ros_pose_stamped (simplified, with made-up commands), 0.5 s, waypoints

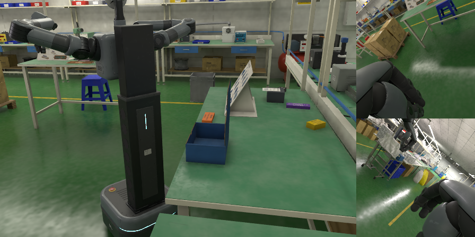R 440 -136 1128, 19 32 -93, 46 80 37, 52, tips 17 13 123, 27 81 125, 6 81 125, -16 81 121. L 520 318 1161, 1 0 -100, -100 1 -1, 0, tips 16 -42 123, 24 -53 125, 6 -53 125, -13 -51 121. Base. Camera -1559 756 1413, 77 -54 -35, -58 -81 -2
right_pose: {position: {x: 0.4404, y: -0.1359, z: 1.1284}, orientation: {x: 0.254, y: 0.948, z: 0.182, w: 0.053}}
right_gripper: {position: 0.0519}
right_thumb: {thumb_x: 0.0167, thumb_y: 0.0125, thumb_z: 0.1234}
right_index: {index_x: 0.0267, index_y: 0.0809, index_z: 0.1246}
right_middle: {middle_x: 0.0056, middle_y: 0.0810, middle_z: 0.1248}
right_ring: {ring_x: -0.0157, ring_y: 0.0814, ring_z: 0.1212}
left_pose: {position: {x: 0.5203, y: 0.3178, z: 1.1610}, orientation: {x: -0.704, y: 0.710, z: -0.003, w: 0.005}}
left_gripper: {position: 0.0000}
left_thumb: {thumb_x: 0.0158, thumb_y: -0.0420, thumb_z: 0.1232}
left_index: {index_x: 0.0240, index_y: -0.0527, index_z: 0.1250}
left_middle: {middle_x: 0.0056, middle_y: -0.0529, middle_z: 0.1246}
left_ring: {ring_x: -0.0129, ring_y: -0.0512, ring_z: 0.1209}
base: {forward: 0.0000, left: 0.0000, turn_left: 0.000}

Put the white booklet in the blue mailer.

right_pose: {position: {x: 0.4948, y: -0.2691, z: 1.0358}, orientation: {x: 0.315, y: 0.932, z: 0.144, w: 0.108}}
right_gripper: {position: 0.0518}
right_thumb: {thumb_x: 0.0172, thumb_y: 0.0122, thumb_z: 0.1234}
right_index: {index_x: 0.0269, index_y: 0.0808, index_z: 0.1244}
right_middle: {middle_x: 0.0056, middle_y: 0.0810, middle_z: 0.1244}
right_ring: {ring_x: -0.0158, ring_y: 0.0814, ring_z: 0.1214}
left_pose: {position: {x: 0.5206, y: 0.3179, z: 1.1608}, orientation: {x: -0.704, y: 0.710, z: -0.004, w: 0.006}}
left_gripper: {position: 0.0005}
left_thumb: {thumb_x: 0.0162, thumb_y: -0.0450, thumb_z: 0.1222}
left_index: {index_x: 0.0239, index_y: -0.0491, index_z: 0.1238}
left_middle: {middle_x: 0.0056, middle_y: -0.0518, middle_z: 0.1239}
left_ring: {ring_x: -0.0135, ring_y: -0.0518, ring_z: 0.1209}
